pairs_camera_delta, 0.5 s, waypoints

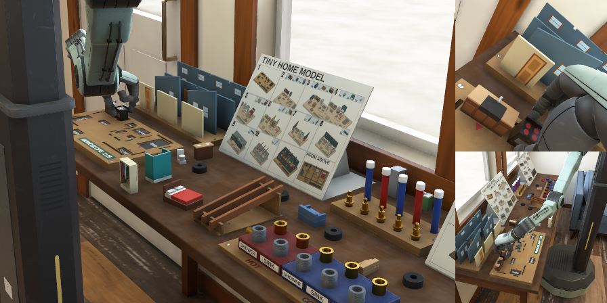R -326 -130 2253, 3 92 38, 81 -24 53, 21, tips 20 28 149, 20 85 150, 8 52 86, -13 48 77. Base. Camera 721, 2 -93 -36

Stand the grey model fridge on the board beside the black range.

position x=+0 y=-21 z=-8 rotation rx=-0.2 ry=-0.1 rz=+0.3 grip=-1 thumb thumb_x=+0 thumb_y=+0 thumb_z=+0 index index_x=+0 index_y=+0 index_z=+0 middle middle_x=-1 middle_y=+0 middle_z=+4 ring ring_x=+0 ring_y=+0 ring_z=+1 | base forward=+0 left=+0 turn_left=+0.1
